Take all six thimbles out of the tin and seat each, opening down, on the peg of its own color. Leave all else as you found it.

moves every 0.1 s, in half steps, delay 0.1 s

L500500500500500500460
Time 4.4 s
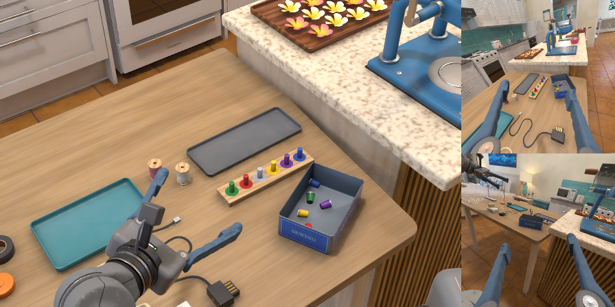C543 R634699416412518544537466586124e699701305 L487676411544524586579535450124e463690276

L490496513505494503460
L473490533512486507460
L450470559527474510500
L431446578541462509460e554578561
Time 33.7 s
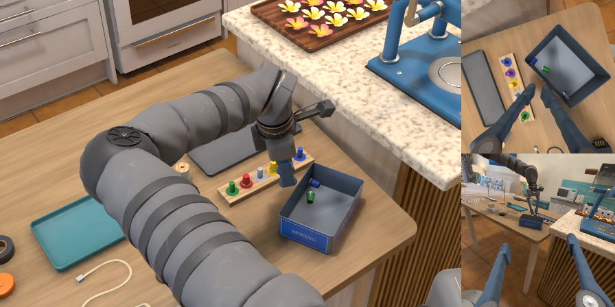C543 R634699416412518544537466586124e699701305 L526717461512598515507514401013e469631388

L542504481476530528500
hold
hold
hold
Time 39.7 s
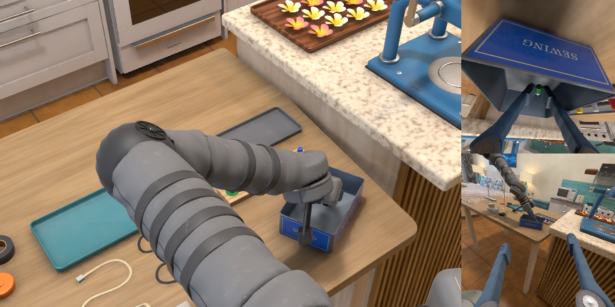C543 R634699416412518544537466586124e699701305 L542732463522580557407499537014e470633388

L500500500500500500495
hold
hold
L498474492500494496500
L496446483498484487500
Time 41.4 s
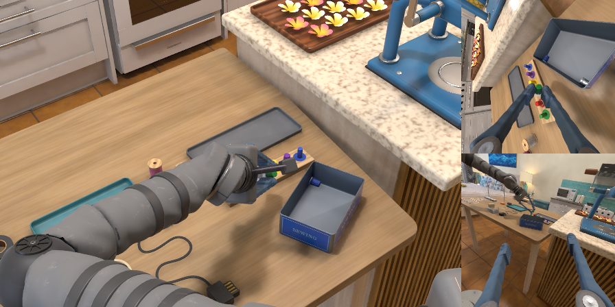C543 R634699416412518544537466586124e699701305 L514715463537566566506569428014e444648356

L426520518458418397500
L428520517458424399500e491524469
L438520516461434410500
L452518513469448427500
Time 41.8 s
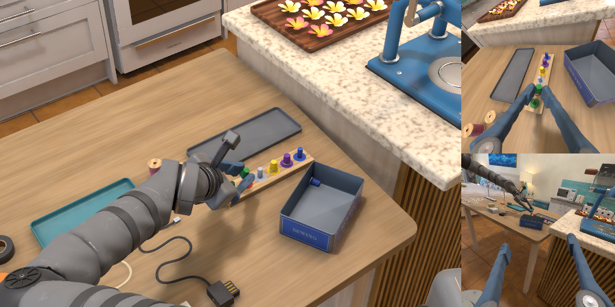C543 R634699416412518544537466586124e699701305 L502719466542559569569528433014e442654349

L471514508481466455500
L485506505490484478500
hold
hold
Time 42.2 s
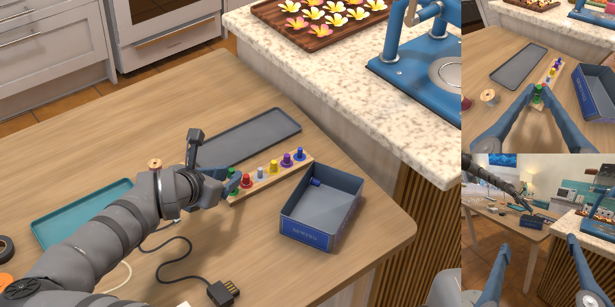C543 R634699416412518544537466586124e699701305 L497720467544556571584501447014e442657347

L501500498500500500500
hold
hold
hold
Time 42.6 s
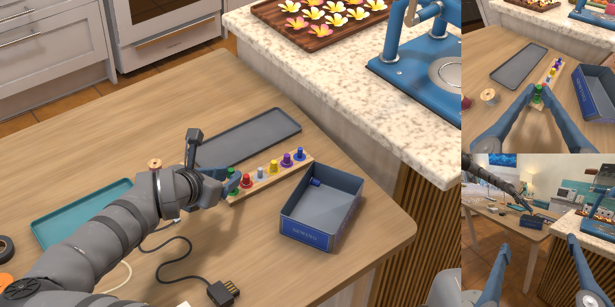C543 R634699416412518544537466586124e699701305 L497720467544556571585501447014e442657347

hold
L501512498502500501500
L502520497
L502528497501498503500
L501526498
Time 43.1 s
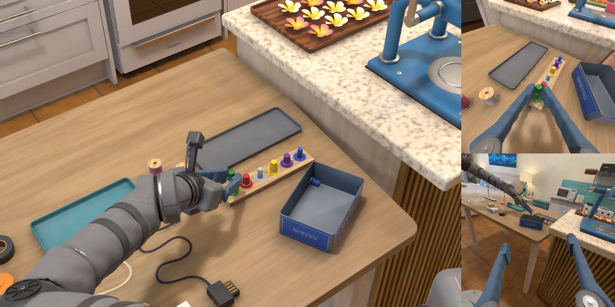C543 R634699416412518544537466586124e699701305 L497722467544555571585502447014e442657347

L501528498
L500530500
L500524500
hold
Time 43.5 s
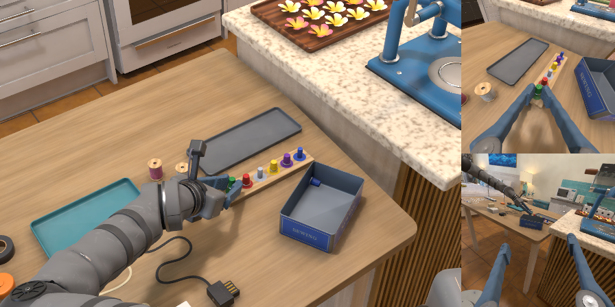C543 R634699416412518544537466586124e699701305 L497727467543556571585502447014e443659348

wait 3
L500500500500500500510
L500500500500500500509
hold
hold
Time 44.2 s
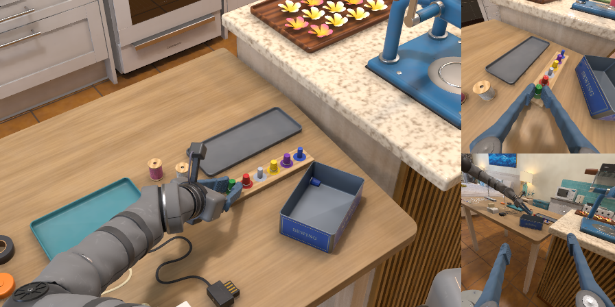C543 R634699416412518544537466586124e699701305 L497728467543556571585502447014e443660348

hold
hold
hold
hold
L504478498495500504500
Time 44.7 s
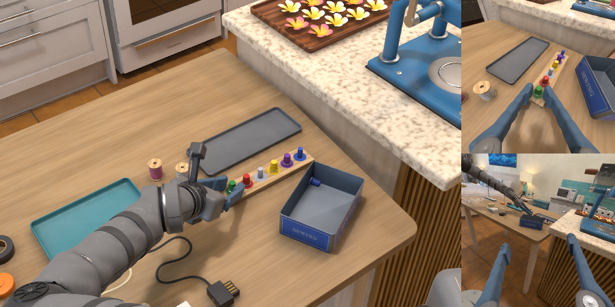C543 R634699416412518544537466586124e699701305 L497728467543556571585502447023e443660348

L511456497489500510500
L537440497479498520500
L563440496472494527500
L589452496466492533500
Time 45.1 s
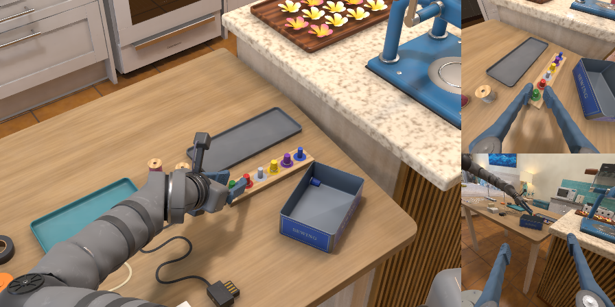C543 R634699416412518544537466586124e699701305 L499723466540561568585503447023e442656349

L601464496464490536492
L611476495461492537500e573458627
L616484494459492536500e593450639
L619490493459492536500
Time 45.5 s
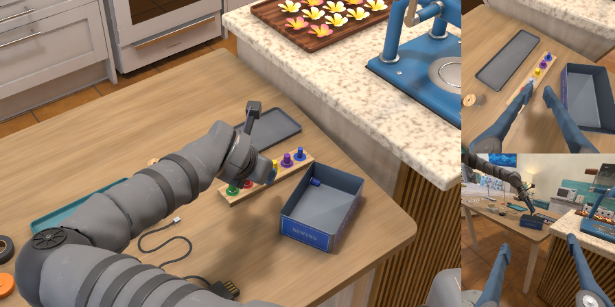C543 R634699416412518544537466586124e699701305 L515716466524579556586509450023e449650364

L617496492459492536500
L601504492464494532500
L580512493471496524500
L548512494482498515500
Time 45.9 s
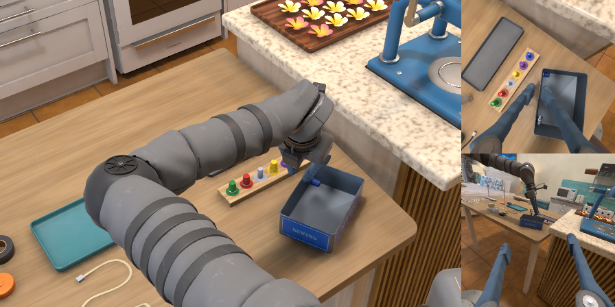C543 R634699416412518544537466586124e699701305 L534716465506593537586514451015e468642386

hold
L507502500498500503500
hold
hold
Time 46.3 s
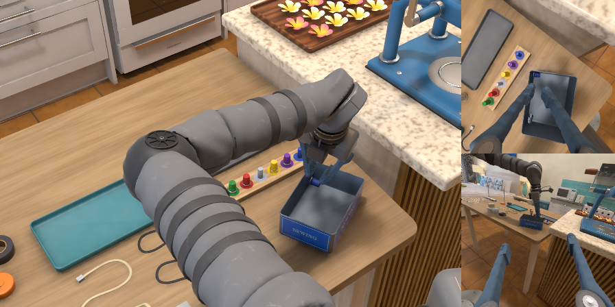C543 R634699416412518544537466586124e699701305 L540717464499596530585516450015e477640392

hold
L509516505493498503500
L518534513489496507500
L520552521485496509500
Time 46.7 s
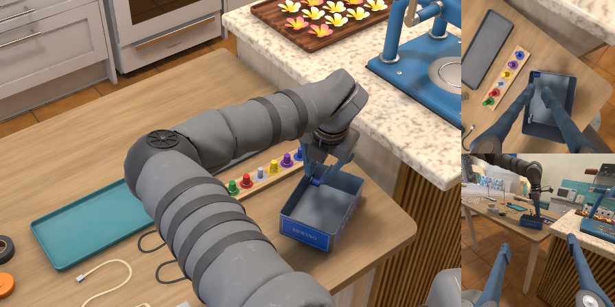C543 R634699416412518544537466586124e699701305 L540717464499596529585516450015e478640393

L517558527487496511500
L509554524
L506546518
L503534511
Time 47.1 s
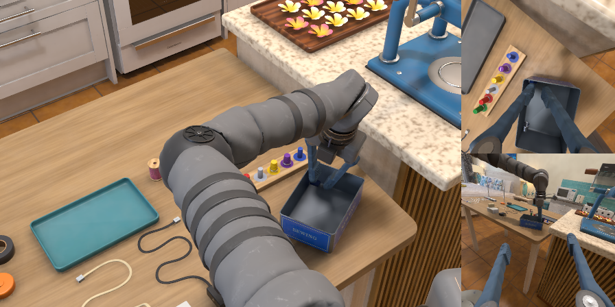C543 R634699416412518544537466586124e699701305 L543726468493597521586517451015e489644398

L500524507
L502514504
hold
L500504500
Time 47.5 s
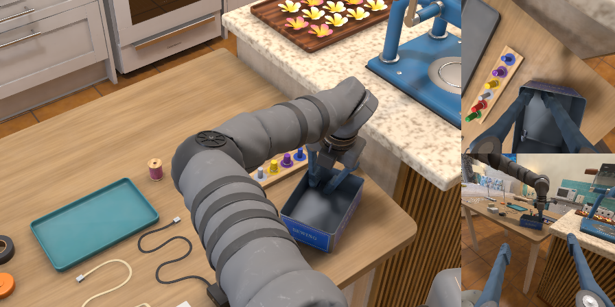C543 R634699416412518544537466586124e699701305 L543731469493597521586517451015e491646398

hold
hold
L495506492
L491506485
L488508478
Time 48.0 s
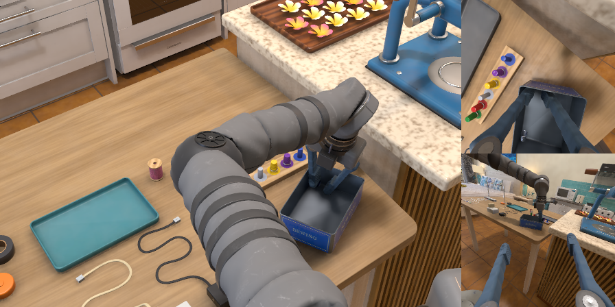C543 R634699416412518544537466586124e699701305 L543731469492597522585518451015e491646398

L487508476
L490502482
L494492491
L505488510
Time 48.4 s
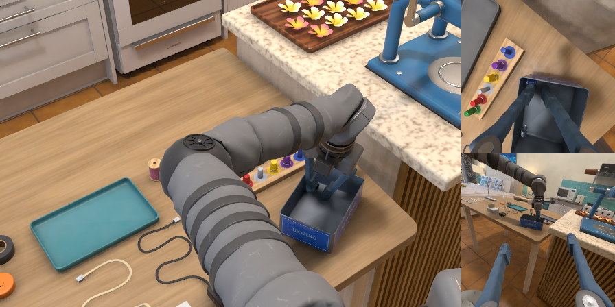C543 R634699416412518544537466586124e699701305 L541731466493597522585518451015e488646397

L515490526
L515500526
L509508515
L498510499
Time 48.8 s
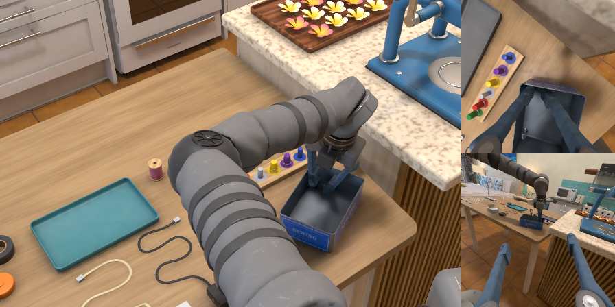C543 R634699416412518544537466586124e699701305 L543730469493597521585517451015e490646398

L492508486
L488508478
L483508473
L483510473
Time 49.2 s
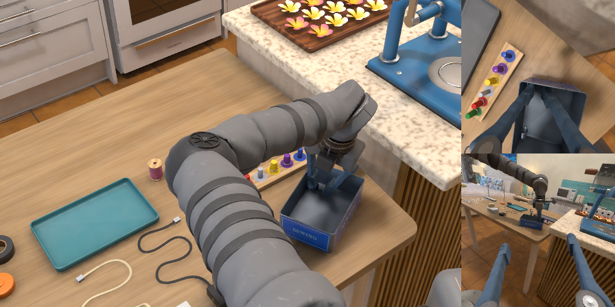C543 R634699416412518544537466586124e699701305 L542731467493597522585517451015e489646397

L483510473
L486502480
L492494490
L508488517
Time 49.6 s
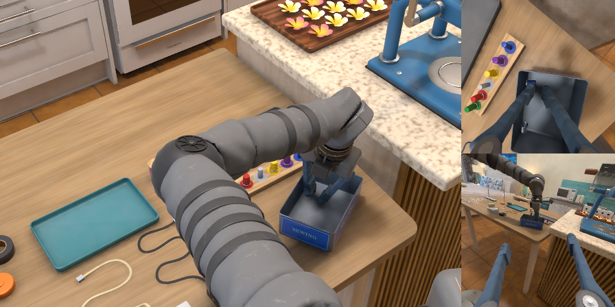C543 R634699416412518544537466586124e699701305 L540731463493597522585518451015e485646396

L523488540
L523498540
L513508524
L500510500
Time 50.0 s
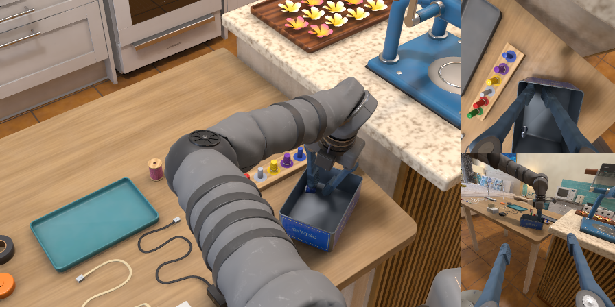C543 R634699416412518544537466586124e699701305 L543730468493597521585517451015e489645398

L492508483
L485508474
L481510470
L478510470
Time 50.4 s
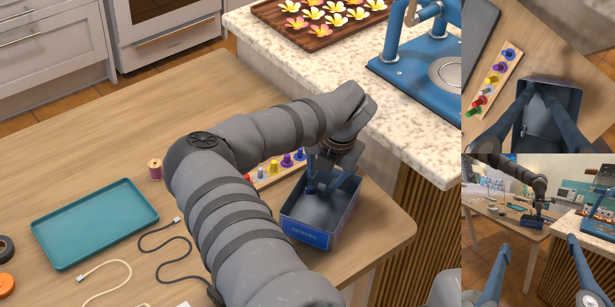C543 R634699416412518544537466586124e699701305 L542730466492597522585518451015e489646397

L481510470
L481510470
L483510471
L486502477
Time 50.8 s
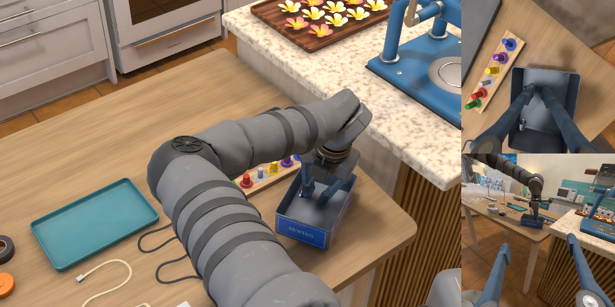C543 R634699416412518544537466586124e699701305 L539731462492597522585518451015e484646395

L491492485497504501500
L497484486493522503500
L500480484487548506500
L506476490481580507500
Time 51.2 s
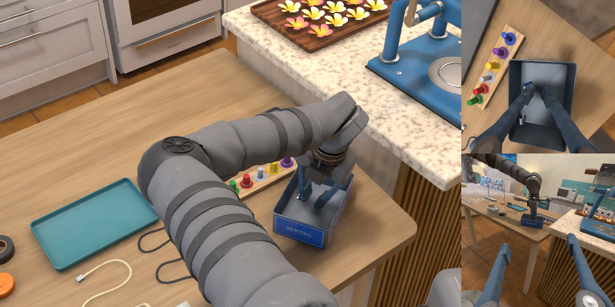C543 R634699416412518544537466586124e699701305 L538730459493598521582517446015e481645394

L511472502476606509507
L514478523474622508500
L513490536476626504500
L510508537478612501500
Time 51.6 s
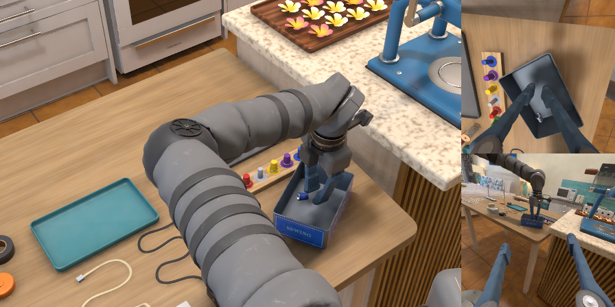C543 R634699416412518544537466586124e699701305 L539726460497599510537511408020e483639396

L506518529485592498500
L504516517491560499500
L500510507497530498500
hold
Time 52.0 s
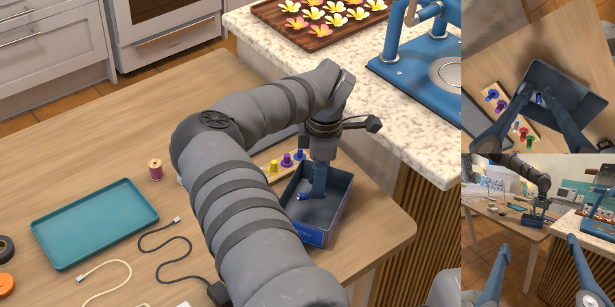C543 R634699416412518544537466586124e699701305 L540728464501600502489502401022e491638399

L499502502500502500500
hold
L500500500
L494500499500494500500
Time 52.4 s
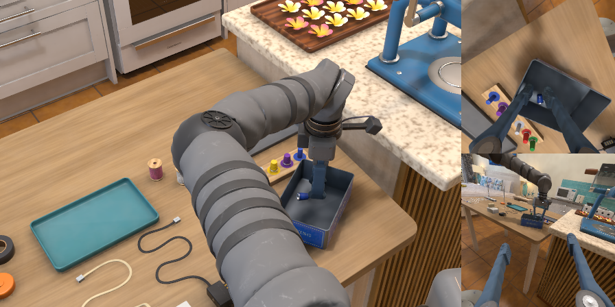C543 R634699416412518544537466586124e699701305 L540728464501600501487502401022e492639399

L482502496500480500500
L476510497498468499500
L476522497498462499500
L485528498498464499500
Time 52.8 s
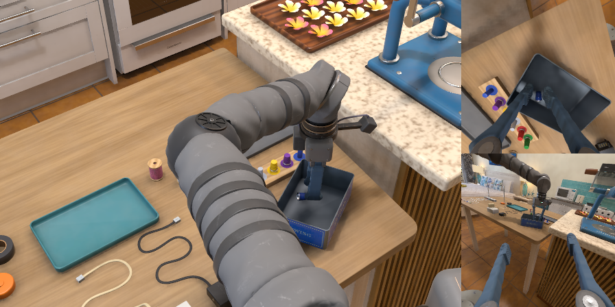C543 R634699416412518544537466586124e699701305 L538729464501600501498501400022e490639399

L492526498498472499500
L497520498498482499500
hold
hold
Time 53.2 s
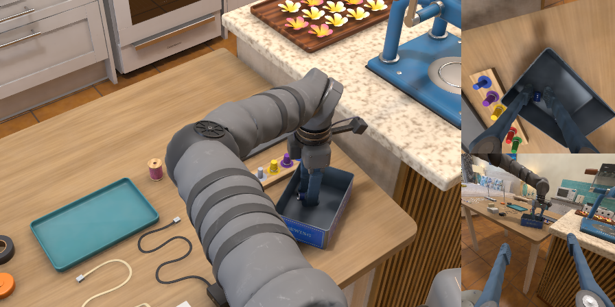C543 R634699416412518544537466586124e699701305 L536733464502600500513500401022e490642398

hold
L500502500500500500490
L500502500500500500490
L500502500500500500490
hold
L500502500500500500490
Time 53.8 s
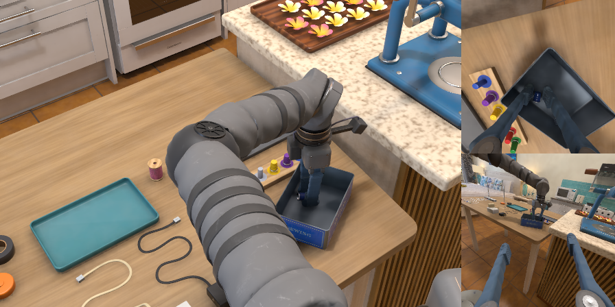C543 R634699416412518544537466586124e699701305 L536733464502600500514500401015e490642398

hold
hold
L500500500500500500495
hold
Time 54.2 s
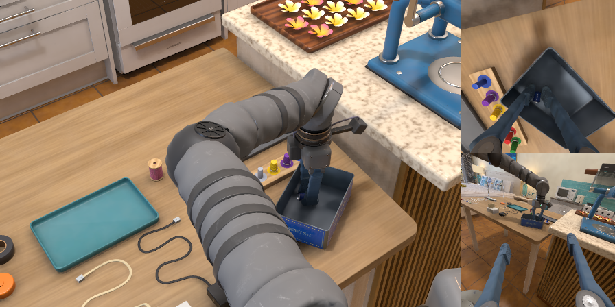C543 R634699416412518544537466586124e699701305 L536733464502600500514500401014e490642398

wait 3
L500496500500514500500
L501492498500530500500
L503490488500548500500
L505492480500558500500
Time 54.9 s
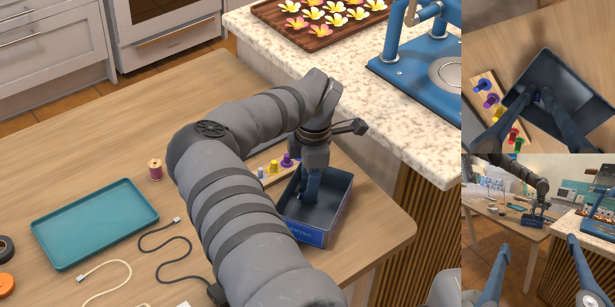C543 R634699416412518544537466586124e699701305 L536733463502600500505500400014e490642398

L504500479500558500500
L504508486500550500510
L501508494500532500509
hold
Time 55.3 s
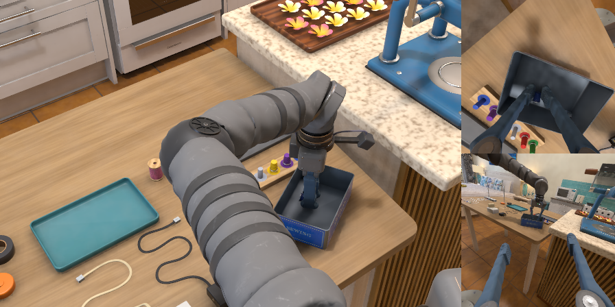C543 R634699416412518544537466586124e699701305 L537733461502600500474500403014e488640398

L500502500
hold
hold
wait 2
L497494501504500517500
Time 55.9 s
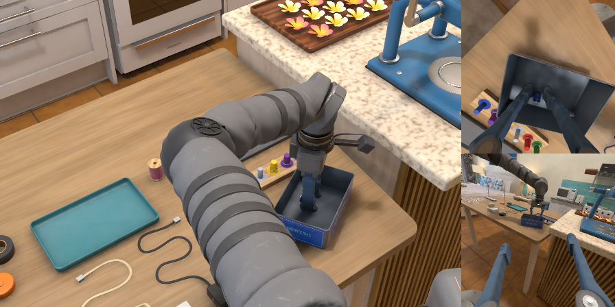C543 R634699416412518544537466586124e699701305 L537733460502600500470500405023e488640398

L494490501510500534500
L492488502516500554500
L486490503521500569500e596466531
L480492506525500578500
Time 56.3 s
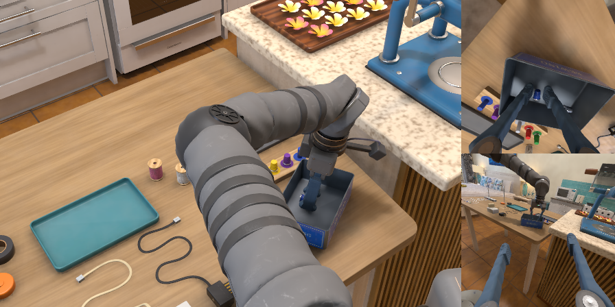C543 R634699416412518544537466586124e699701305 L536732461482598505470500405023e493637400

L481492507526500579500
L486494508526500572500
L492500505522498560487
L495500504514500539500
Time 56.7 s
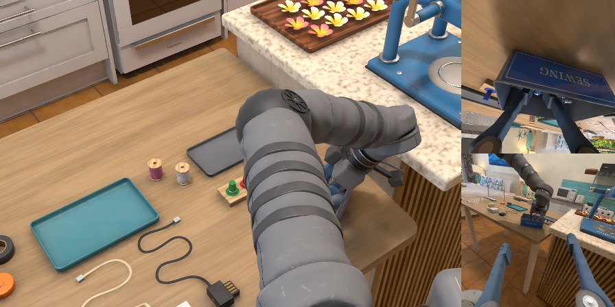C543 R634699416412518544537466586124e699701305 L533731462441578519470500405023e518634405

hold
L500502500502500508500
L500502500
hold
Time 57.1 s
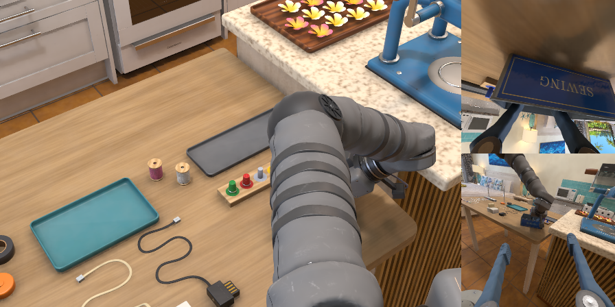C543 R634699416412518544537466586124e699701305 L533731462434572521470501404014e524635405

L500502500500500500496
L500502500500500500505
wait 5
L500484496507498485500
L500464496515496472500
L498442499526490446500
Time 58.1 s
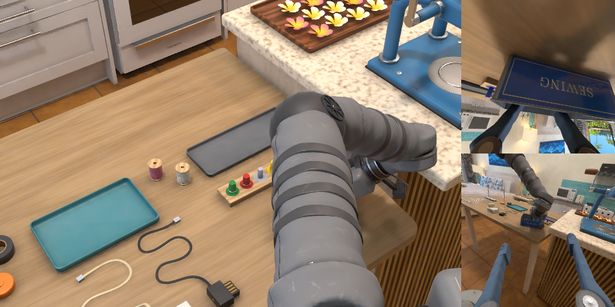C543 R634699416412518544537466586124e699701305 L533731462434572521471501404014e523635405

L501432510533484424500
L502434532534478406500
L503440553530476397500
L500454573524474393500
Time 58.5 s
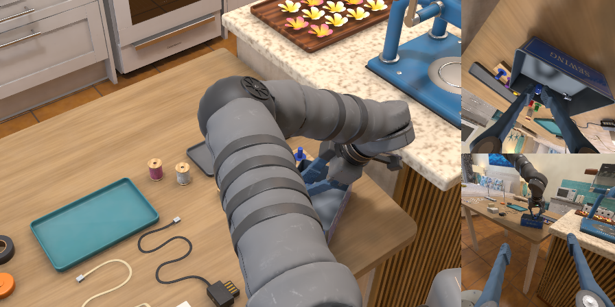C543 R634699416412518544537466586124e699701305 L533722463462587531483526405014e497626401

L497466585519472389500
L495478593510472389500
L495486596503474387500
L495498596495476389500
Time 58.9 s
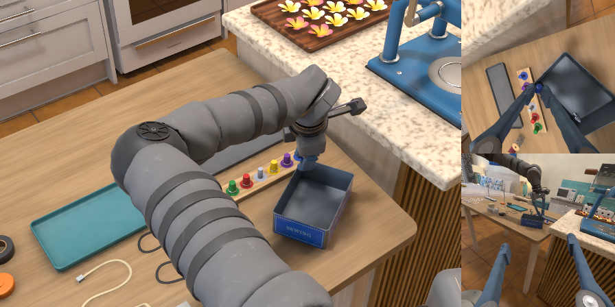C543 R634699416412518544537466586124e699701305 L534716475512592538517535408014e472638390

L494512590490478393500
L494530567487482410500
L497542540488488432500
L500536516493492458500
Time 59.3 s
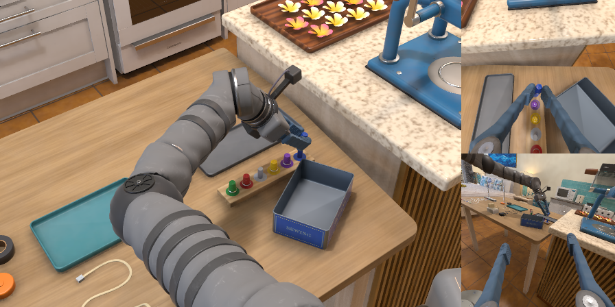C543 R634699416412518544537466586124e699701305 L533716489557573537543511410014e473656386

hold
hold
hold
hold
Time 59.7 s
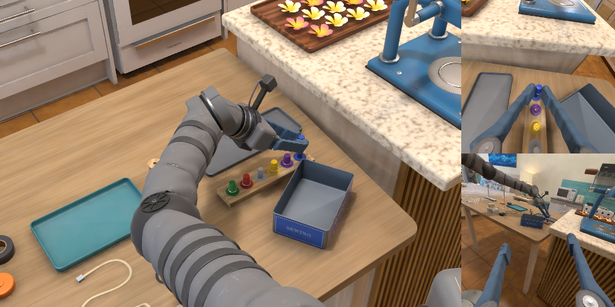C543 R634699416412518544537466586124e699701305 L533721491568563537547500412014e477663386

L499510502500500496500
L499520502501500494500
L500526500
L502528501
